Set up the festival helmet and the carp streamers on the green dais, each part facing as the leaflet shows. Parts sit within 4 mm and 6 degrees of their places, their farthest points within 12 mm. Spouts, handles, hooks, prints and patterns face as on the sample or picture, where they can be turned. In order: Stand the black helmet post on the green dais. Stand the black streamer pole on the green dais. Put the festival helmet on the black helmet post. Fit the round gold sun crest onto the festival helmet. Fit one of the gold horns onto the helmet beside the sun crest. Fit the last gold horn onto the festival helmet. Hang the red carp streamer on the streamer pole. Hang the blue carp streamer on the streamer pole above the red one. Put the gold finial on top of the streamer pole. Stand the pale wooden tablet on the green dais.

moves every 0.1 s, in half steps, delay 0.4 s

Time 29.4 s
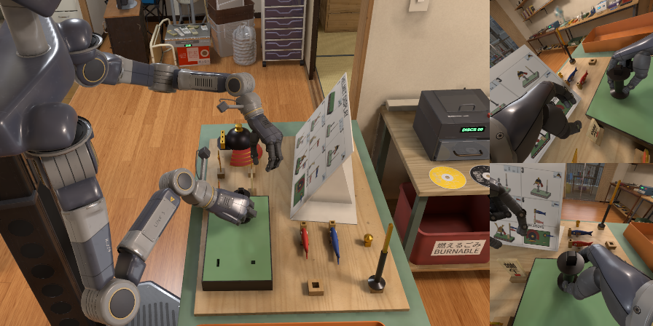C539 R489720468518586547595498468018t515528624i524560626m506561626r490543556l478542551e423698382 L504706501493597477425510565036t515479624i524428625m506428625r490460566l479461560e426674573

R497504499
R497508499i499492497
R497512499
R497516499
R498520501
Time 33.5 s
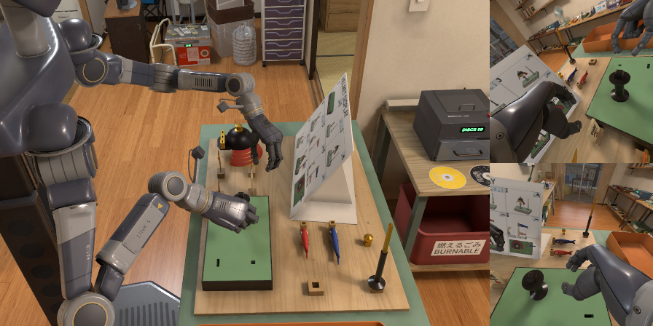C539 R490702443518586547595497468028t515526624i523569625m507568625r490540566l479539559e416684363 L504706501493597477425510565036t515479624i524428625m506428625r490460566l479461560e426674573

R595510470495506504500e567476505
R596510472492508503500e569476510
R594512472492508503500e568476515
R596512472492508503500e567476517
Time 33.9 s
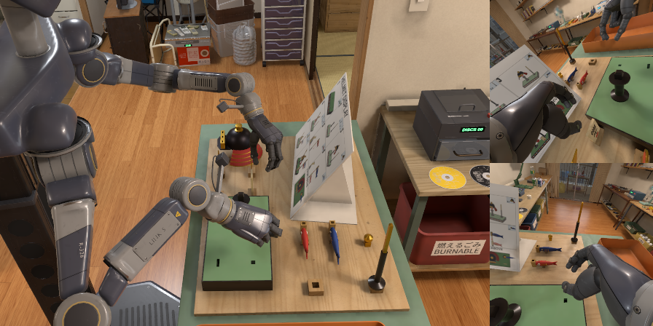C539 R508700431517589543594499465028t515526624i524568625m506568625r490540566l478539560e425677360 L504706501493597477425510565036t515479624i524428625m506428625r490460566l479461560e426674573

R596512472492508503500e567476524
R596512472492508503500e567472528
R596512472492508503500e566472533
R596512472492508503500e566472539
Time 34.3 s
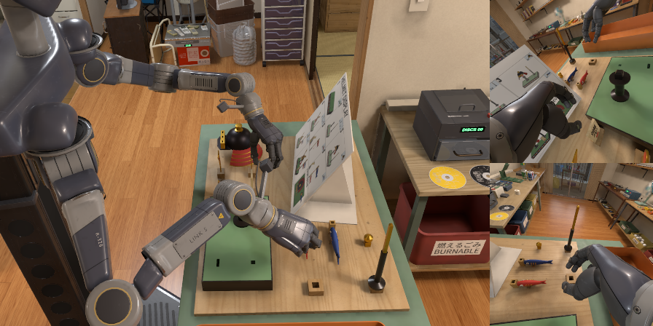C539 R530703424517591537592500460028t515526624i524568625m506568625r490540566l478539560e440671363 L504706501493597477425510565036t515479624i524428625m506428625r490460566l479461560e426674573

R596514472492508503500e567472547
R592518473492508503500e565474554
R572540482492506503500
R551562493494504502500
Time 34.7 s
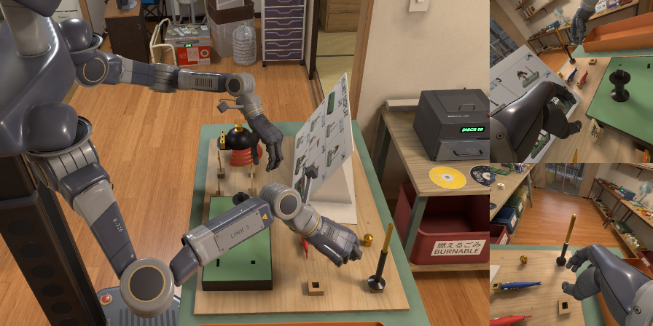C539 R552705418516594532589500455028t515526624i524568625m506568625r490540566l478539560e454665370 L504706501493597477425510565036t515479624i524428625m506428625r490460566l479461560e426674573

R527568504
R509562508
R501552510
R501544510
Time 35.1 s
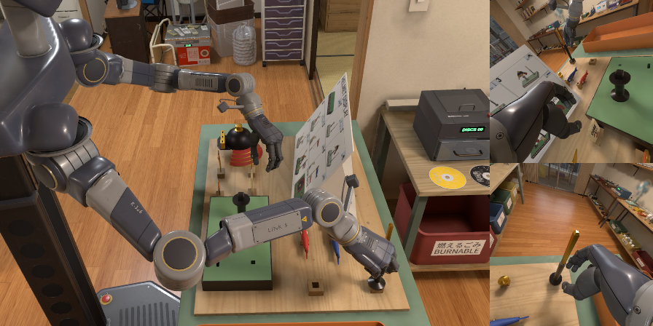C539 R569713415514595527587501451028t515526624i524568625m506568625r490540566l478539560e465662381 L504706501493597477425510565036t515479624i524428625m506428625r490460566l479461560e425674573

R503536509
R501530510e509502520
R499516504
hold
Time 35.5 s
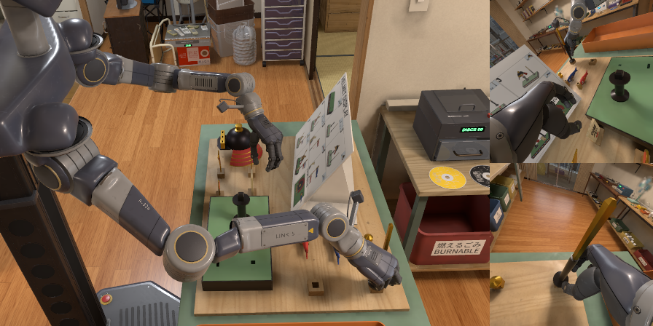C539 R571725417514595527587501451028t515526624i524568625m506568625r490540566l478539560e466667387 L504706501493597477425510565036t515479624i524428625m506428625r490460566l479461560e425674573

hold
hold
hold
R496498501
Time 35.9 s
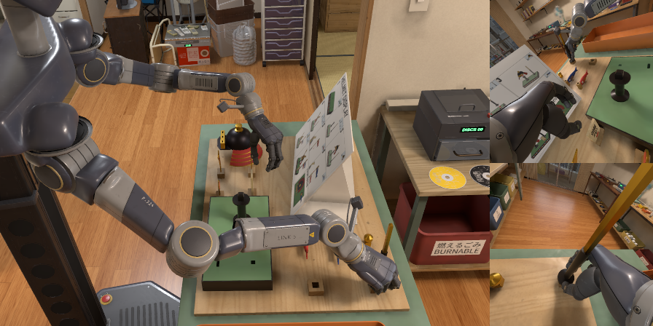C539 R572729418515595527587500451028t515526624i524568625m506568625r490540566l478539560e467667389 L504706501493597477425510565036t515479624i524428625m506428625r490460566l479461560e425674573

hold
R496498501
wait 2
Rt500505500i500495500m500496500
hold
Rt500505500i500495500m500496500
Rt500504500i500495500m500496500
Rt500504500i500495500m500496500
Rt500504500i500495500m500496500
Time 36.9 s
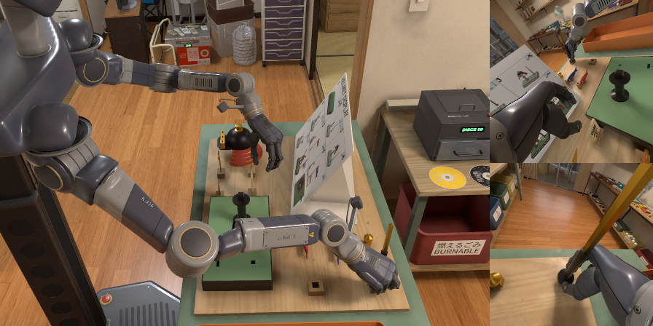C539 R571729418515595527587500451024t515528624i524566625m506567625r490540566l478539560e467667389 L504706501493597477425510565036t515479624i524428625m506428625r490460566l479461560e425674573

Rt500504500i500500499m500496500
Rt500504500i500501500m500496500
Rt500499500m500496501
Rm500495500
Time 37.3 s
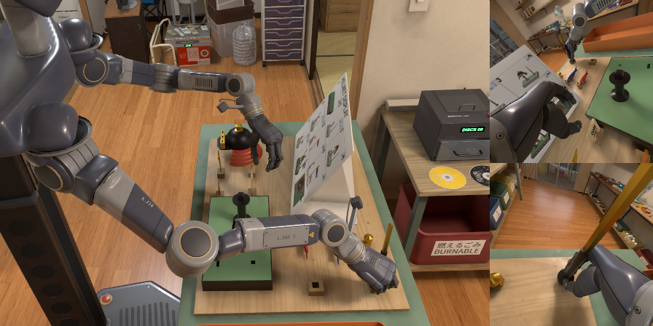C539 R571729418515595527587500451013t515533624i524561626m506562625r490540566l478539560e467667389 L504706501493597477425510565036t515479624i524428625m506428625r490460566l479461560e425674573

Rt500504499i500498499m500499499
Rt500509498i499496499m500498498r500500498l501500499
Rr500500497l501500497
Rt501508498i499495499m500497499
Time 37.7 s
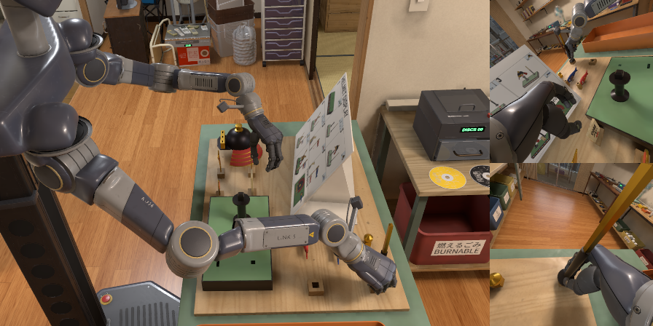C539 R571729418515595527587500451010t515534625i524562626m506558626r490540566l478539560e467667389 L504706501493597477425510565036t515479624i524428625m506428625r490460566l479461560e425674573

Rt501508497i499494498m500496498r500500497l501500497
Rt501509497m500495498r500500497l501500498
Rl500500498
Rt501510497r500500497l500500498
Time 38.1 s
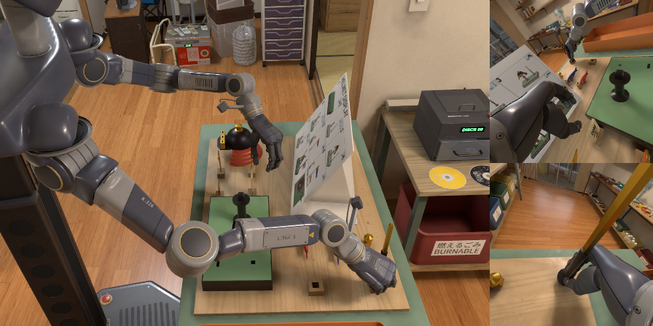C539 R571729418515595527587500451008t515537624i524561626m506557625r490540564l479539558e467667389 L504706501493597477425510565036t515479624i524428625m506428625r490460566l479461560e425674573

Ri499494498l500500498
Rr500501497l500501498
R497494503t502511497l500501498
R497480503
R498462501i499493498r499501498l500501499
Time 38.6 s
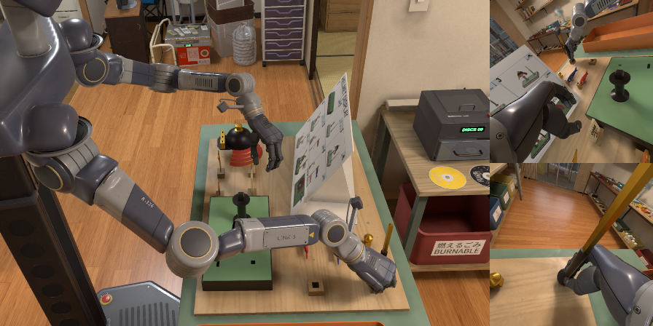C539 R571729418515595527587500451007t515537624i524561625m506557625r490540560l479539554e467667389 L504706501493597477425510565036t515479624i524428625m506428625r490460566l479461560e425674573

R498440501t501512496m499494497l500501499
R492426503r499501499
R468426506t501512495i498491497m500497498r500502499l500501499
R442438511t502513495i498489496m500499500e476488453
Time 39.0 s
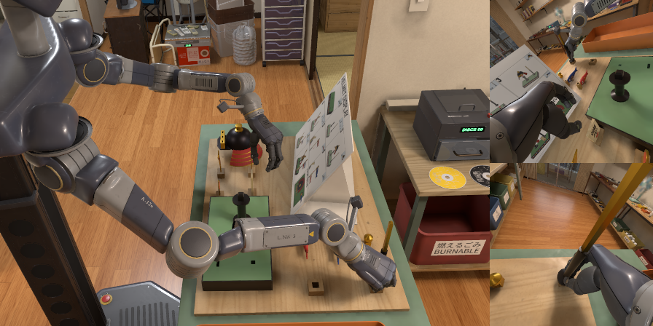C539 R571727418515595527587500451007t515537624i524561625m506557625r491541558l479540552e467666388 L505706501493597477425510565036t515479624i524428625m506428625r490460566l479461560e425674573

R416466514m500500501e461504448
R398490517e452520451
R391502520501502502500e445528457
R389506523e446530465
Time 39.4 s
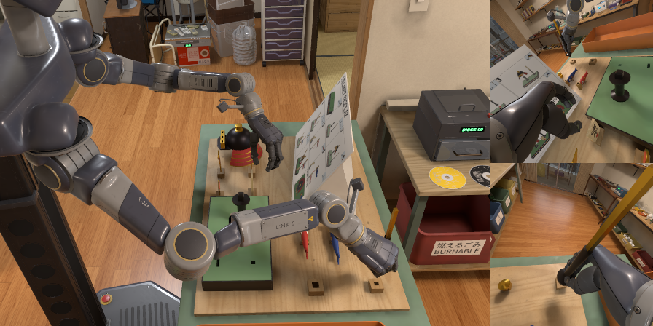C539 R567712419515595527587500451003t515539624i524562626m506552623r490542556l478542551e464662380 L504706501493597477425510565036t515479624i524428625m506428625r490460566l479461560e425674573

R389506523e446530472
R389504523e447528476
R389504523e449526479
R389506523t504512496i497488496m501501501e451526485
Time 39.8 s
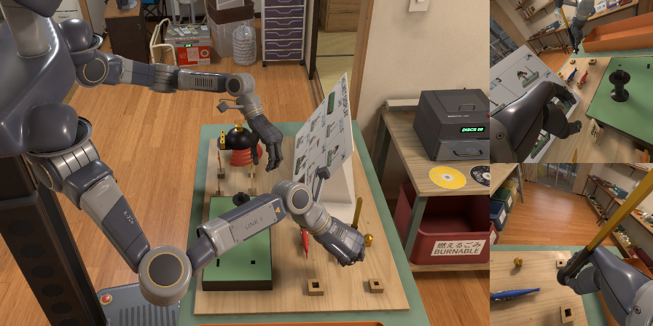C539 R546710422515595526587500450003t514539623i525561626m506552623r490543556l478542551e452668370 L504706501493597477425510565036t515479624i524428625m506428625r490460566l479461560e425674573

R389506523501500502500e451524487
R391506522e453522491
R400510521e456522496
R413516519e460520499
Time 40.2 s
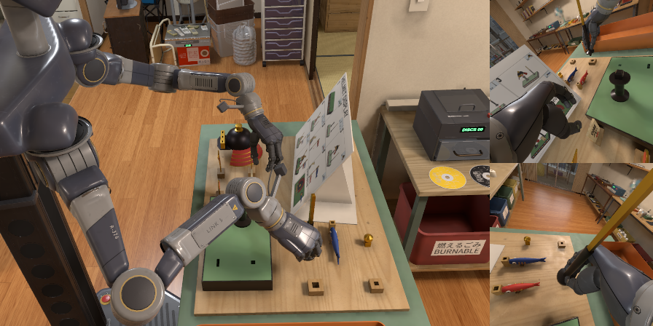C539 R522710427515595526587500450003t514539623i525561626m506552623r490543556l478542551e440674365 L504706501493597477425510565036t515479624i524428625m506428625r490460566l479461560e426674573

R443524513e473514501
R474526505e484508503
R492518501e494504502
Re499502503
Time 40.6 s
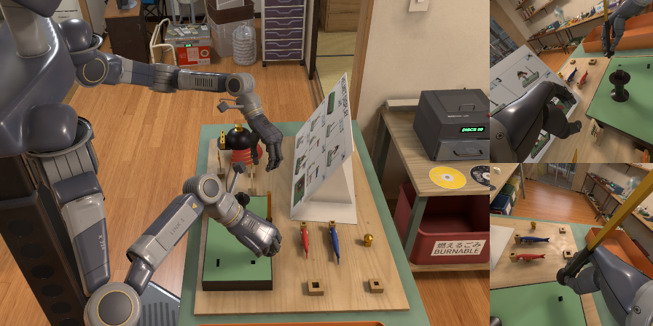C539 R500712431515595527586500450003t515539624i524562626m506552624r490543556l478542551e430679363 L504706501493597477425510565036t515479624i524428625m506428625r490460566l479461560e426674573

R498500501m500503501
hold
R498500501498502501500
R498504501496508501500
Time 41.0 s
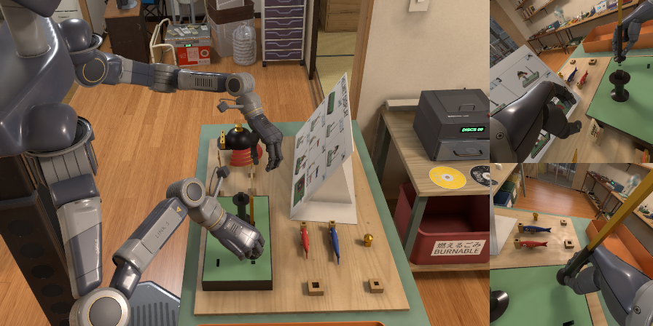C539 R495717432515595527586501450003t515539624i524562626m506552624r490543556l478542551e427680363 L504706501493597477425510565036t515479624i524428625m506428625r490460566l479461560e426674573

R498508501492512501500
R498512501489514499500
R496510501489512499500
R496506501494508500500
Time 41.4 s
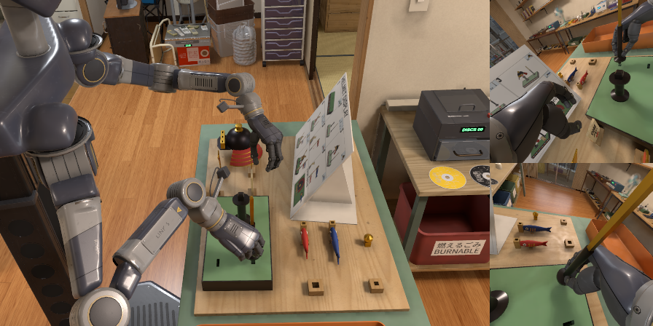C539 R495717432514595526586501449003t515539624i524562626m506553623r490543556l478542551e427680363 L504706501493597477425510565036t515479624i524428625m506428625r490460566l479461560e426674573

hold
hold
hold
R498502501
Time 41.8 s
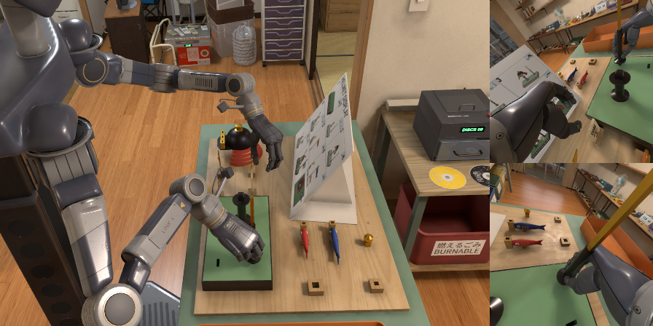C539 R495719432516597518581497441003t515539624i524562626m506553623r490543556l478542551e432684368 L504706501493597477425510565036t515479624i524428625m506428625r490460566l479461560e426674573

R498506501502500499500
R498508501
R498506501
R498504501
hold
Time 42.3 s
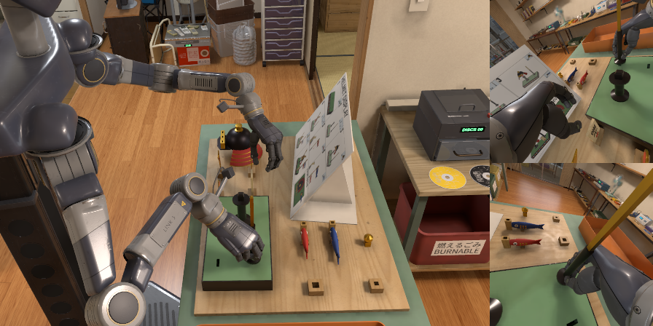C539 R495720432517597517580497440003t515539624i524562626m506553623r490543556l478542551e432684368 L504706501493597477425510565036t515479624i524428625m506428625r490460566l479461560e426674573

hold
R497506499499502498500
R497512499
R499516498
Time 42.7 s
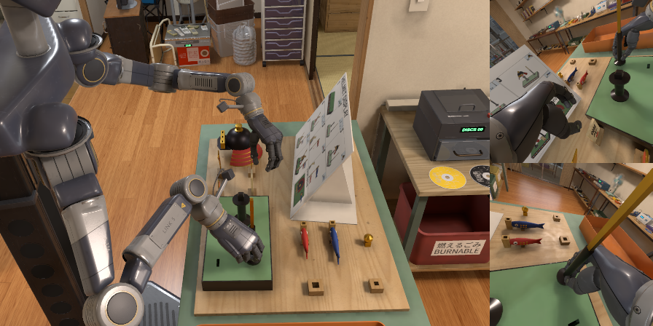C539 R495721432517597518580497440003t515539624i524562626m506553623r490543556l478542551e431684368 L504706501493597477425510565036t515479624i524428625m506428625r490460566l479461560e426674573

R499516498
hold
hold
hold
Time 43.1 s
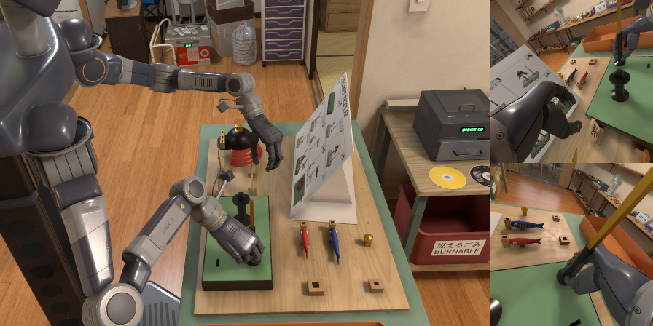C539 R495722432518597518580496440003t515539624i524562626m506553623r490543556l478542551e431684368 L504706501493597477425510565036t515479624i524428625m506428625r490460566l479461560e426674573

R497512499e504496499
R497518499
R499520498
R499520498
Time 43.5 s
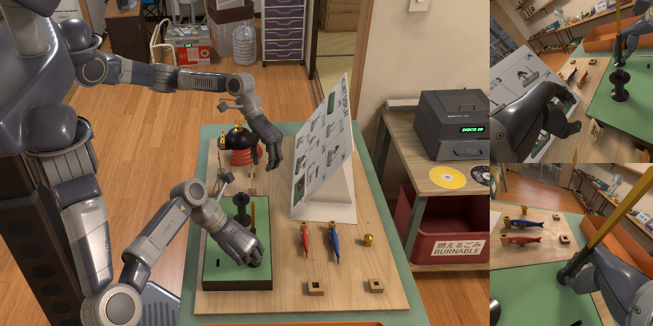C539 R495723432518597518580496440003t515539624i524562626m506553623r490543556l478542551e430685368 L504706501493597477425510565036t515479624i524428625m506428625r490460566l479461560e426674573

R499518498t504513496i497486495m500502502
hold
Rt501513496i498491498m500498500
hold
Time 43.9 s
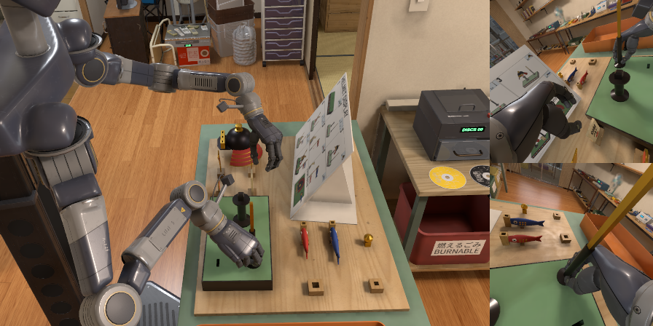C539 R495725432519597518580496440003t515539624i524562626m506553623r490543556l478542551e430684368 L504706501493597477425510565036t515479624i524428625m506428625r490460566l479461560e426674573

hold
hold
R501510497t501509497i499492497
R501506497t500503499i500497499
R501502497t500499500i500501500m500501500
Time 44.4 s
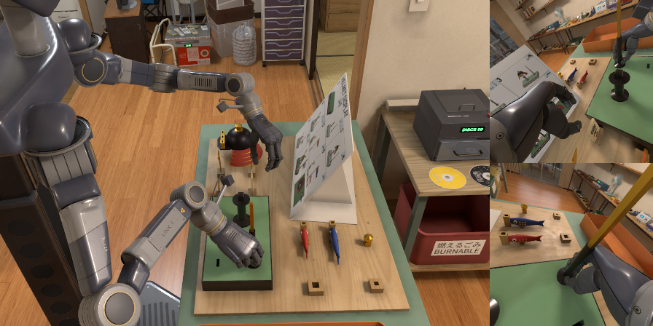C539 R495726432519597518580496440002t515540624i524563626m506550622r490543556l478542551e430684368 L504706501493597477425510565036t515479624i524428625m506428625r490460566l479461560e426674573

R499498498t500498500i499502500m500503500
R499496498500502500500t500497500i499504500m500505500
Rt501496500i500505500m500505501
Rt501489500i500507500m500513502r500498504l500498504
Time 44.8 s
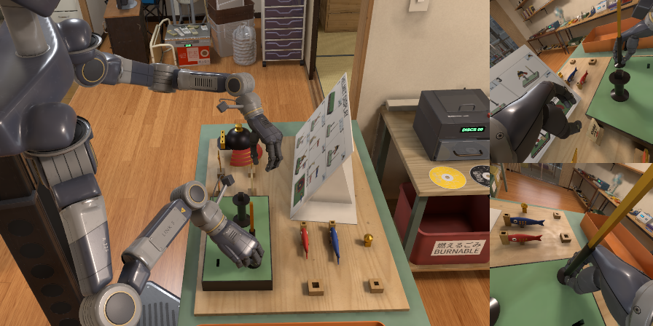C539 R495726432518597518580496440002t514539624i525563626m506550622r490543556l478542551e430684368 L504706501493597477425510565036t515479624i524428625m506428625r490460566l479461560e426674573

Rt501489500i500503499m500512502r500499504l500499503
Rt500492500m500510502r500498507l501498506
Ri500499499m500505501l501500503
Ri500499500r500500504l500500503
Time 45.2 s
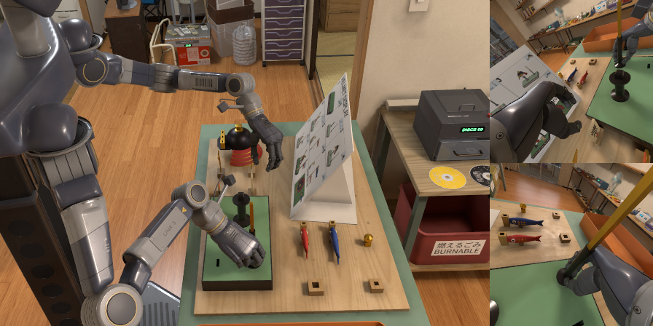C539 R495725431518597518579497439015t515533624i524568626m506557623r490542556l478541551e430685368 L504706501493597477425510565036t515479624i524428625m506428625r490460566l479461560e426674573

Rr500500502l500500502
Rr500500502 L498498501
R498490501e502490499 L498490501e502492499
R498476501r500500502l500500501e502474499 L498476501e500476500
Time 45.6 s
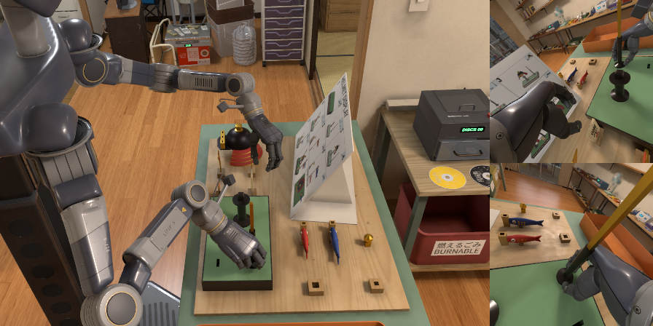C539 R495725431518597518579497439028t515525624i524569625m506568625r490541564l478540557e430685368 L504706501493597477425510565036t515479624i524428625m506428625r490460566l479461560e426674573

R498462501e502462499 L497462499e502462499
R497452499e503458501 L497450499e502456499
R497446499l501499501e504458501 L498446501e504454501
R498452501e503460501 L498452501e502458499
R498458501e501460502 L498458501e500460500
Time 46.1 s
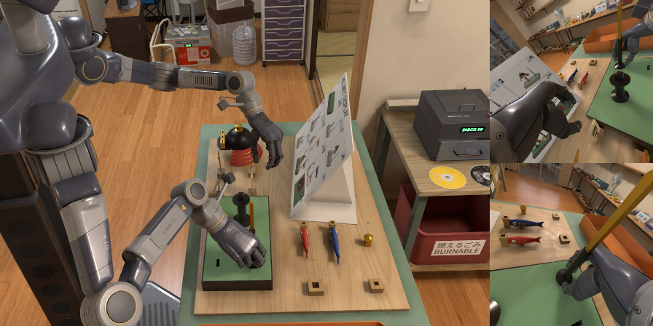C539 R495722432518597518579497439028t515525624i524569625m506568625r490541566l478540559e430680368 L505703501493597477425510565036t515479624i524428625m506428625r490460566l479461560e426669573

R498460501e501460502 L498460501e500460500
R497460499e502460499 L496460501e500460500
R497462499e502460499 L496462499e500462500
R498466501e500462500 L497468499e499464498
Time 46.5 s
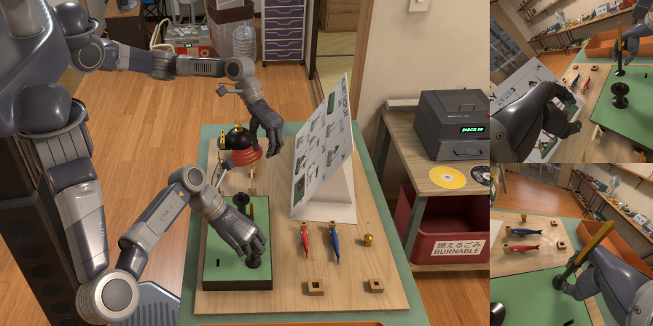C539 R495711432518597518579497439028t515525624i524569625m506568625r490541566l479539560e431671368 L504692501493597477425510565036t515479624i524428625m506428625r490460566l479461560e426659573

R498478501e499468503 L498480501e499472496
hold
hold
hold
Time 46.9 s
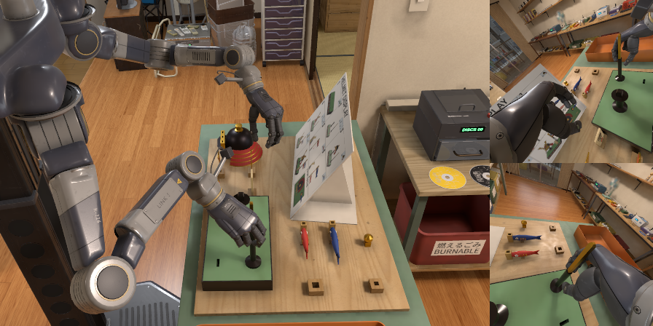C539 R495702431518597518579497439028t515525624i524569625m506568625r490541566l479539560e431662368 L504683501493597477425510565036t515479624i524428625m506428625r490460566l479461560e426651573

hold
hold
R492492484 L492498513500496500500
R488488466500498500500 L486502534502492499500
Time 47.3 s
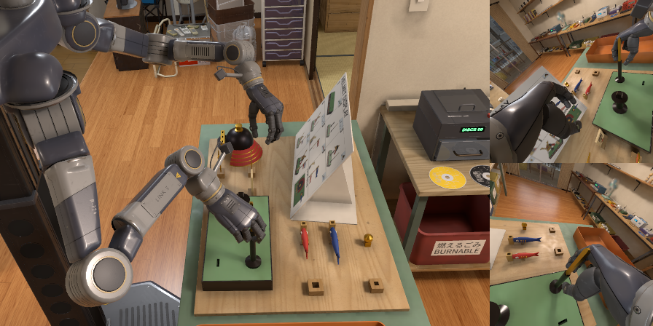C539 R495701431518597518579497439028t515525624i524569625m506568625r490541566l479539560e430660368 L504682501493597477425510565036t515479624i524428625m506428625r490460566l479461560e425649573

R482482453497492499500 L478506560506486500500
R477480451494484496500t500498500i500502500m500502500 L470506580509482501500e446502533
R479486469494476494500 L466508592509480501500e436502534
R483494493491468492500 L465510596508478499500e432504529
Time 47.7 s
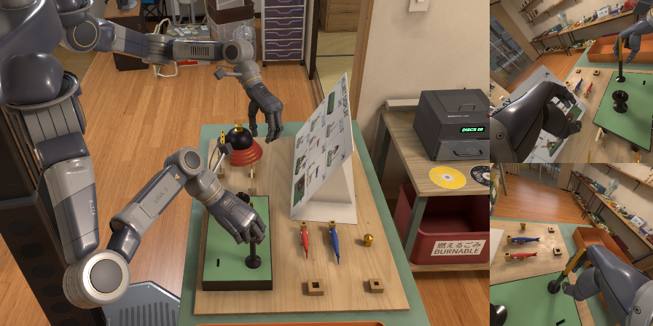C539 R494700428518597518579497439028t515525624i524569625m506568625r490541566l479539560e427658365 L503682504493597477423510563036t515479624i524428625m506428625r490460566l479461560e423650574

R485498507489464493500 L467510598511478501500
R488498508489464493500 L467510598511478501500
R488498508491466492500 L467510596511478501500
R485498507491466492500e493458479 L467510596509478501500e439500514
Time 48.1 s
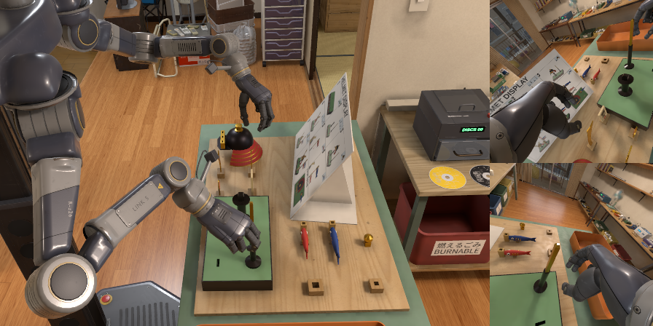C539 R490697421519597516589490455032t515523624i524570625m506570625r490541566l479539560e419648356 L497684524496598482414506551036t515479624i524428625m506428625r490460566l479461560e408651581

R485498507490464491500e494456481 L466516594509480501500e442500511
R485498507490464491500e492458484 L468528587509480501500e448506501
R485498507491466492500e493460485 L479552562506486500500e461518490
R485500507491466492500e494462487 L489570535504492501500e475526481
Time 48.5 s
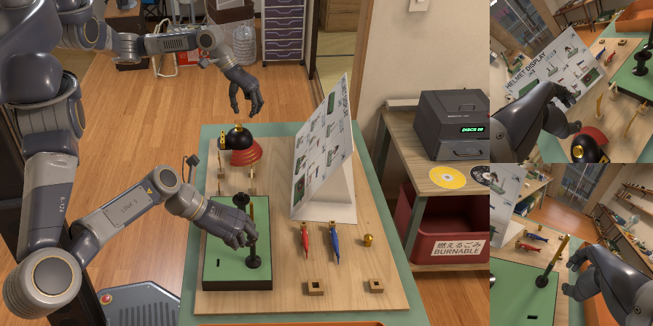C539 R488697423520597514597482481032t515523624i524570625m506570625r490541566l479539560e417639351 L490687545498599489407502536036t515479624i524428625m506428625r490460566l479461560e394653584

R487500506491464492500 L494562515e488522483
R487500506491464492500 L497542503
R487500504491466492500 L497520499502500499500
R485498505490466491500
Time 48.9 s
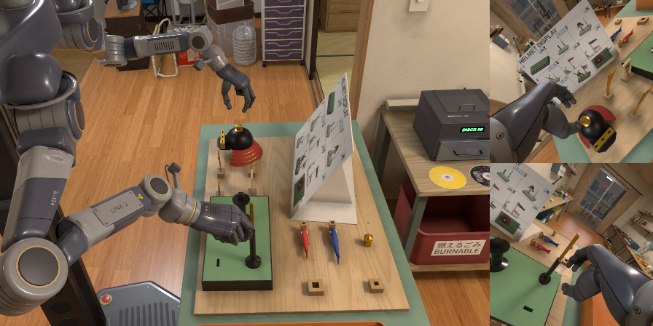C539 R485697424523597512597476509032t515523624i524570625m506570625r490541566l479539560e415630347 L485697560499600494403501525036t515479624i524428625m506428625r490460566l479461560e384656582

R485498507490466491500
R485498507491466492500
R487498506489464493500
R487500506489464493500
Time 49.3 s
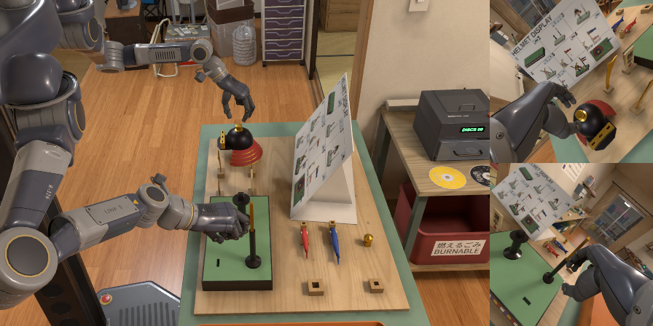C539 R482697426526596512589472536032t515523624i524570625m506570625r490541566l479539560e414623346 L485703560499600495403500525036t515479624i524428625m506428625r490460566l479461560e384658580

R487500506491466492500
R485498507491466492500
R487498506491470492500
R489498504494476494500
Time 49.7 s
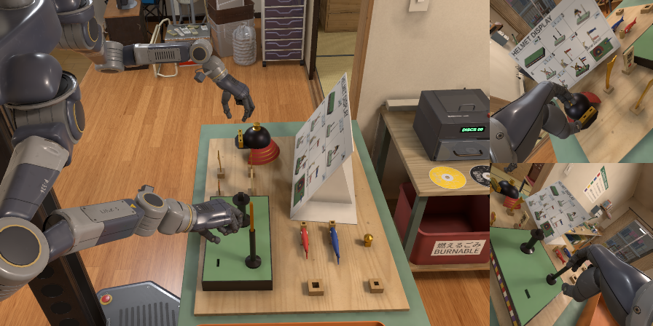C539 R480697427528595511574471561032t515523624i524570625m506570625r490541566l479539560e414617345 L485703560499600495403500525036t515479624i524428625m506428625r490460566l479461560e384658580

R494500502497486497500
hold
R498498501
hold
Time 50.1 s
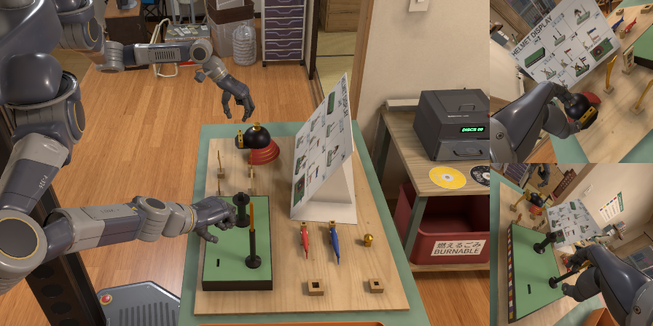C539 R477697429531594512557471577032t515523624i524570625m506570625r490541566l479539560e414615345 L485703560499600495403500525036t515479624i524428625m506428625r490460566l479461560e384658580

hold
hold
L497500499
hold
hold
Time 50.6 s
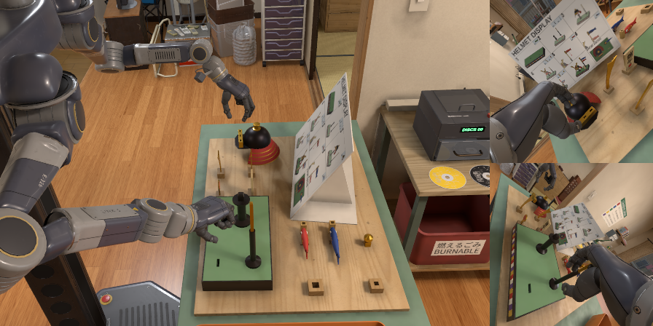C539 R477697429531594512555472578032t515523624i524570625m506570625r490541566l479539560e414614345 L485703560499600495403500525036t515479624i524428625m506428625r490460566l479461560e384658580

hold
L513502502
L533506504
L554510505500498500500
L568516507
L557524506
L535530503
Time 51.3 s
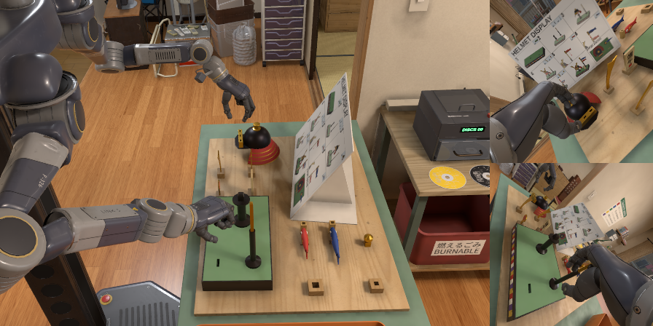C539 R477697429531594512555472578032t515523624i524570625m506570625r490541566l479539560e414614345 L487704560499600495403500525036t515479624i524428625m506428625r490460566l479461560e387658581

L513530502e515502495
L500526500
L496516501
hold
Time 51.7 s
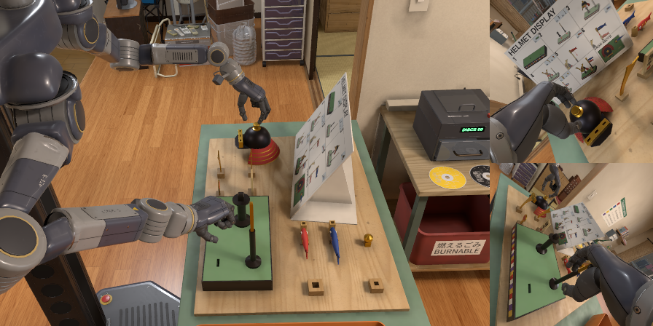C539 R478697429531594512555472578032t515523624i524570625m506570625r490541566l479539560e414614345 L500708562498600494403500524036t515479624i524428625m506428625r490460566l479461560e399657580

hold
hold
L497498499t500495500i500505500m500505500
hold
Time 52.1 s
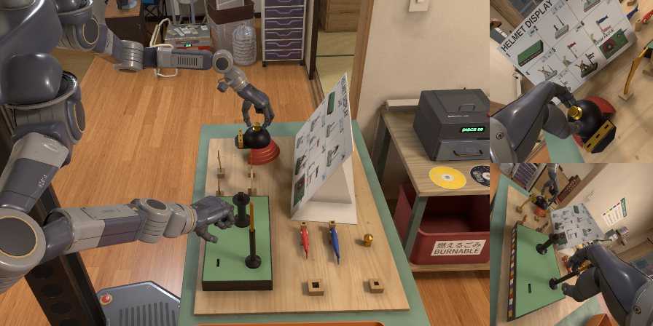C539 R477696429531594513555472578032t515523624i524570625m506570625r490541566l479539560e414614345 L501713562499600494403500524036t515479624i524428625m506428625r490460566l479461560e399658579

Lt500495500i500506500m500505500
Lt500496500i500506500m500505500
Lt500496500i500506500m500505500
Lt500496500i500506500m501505500
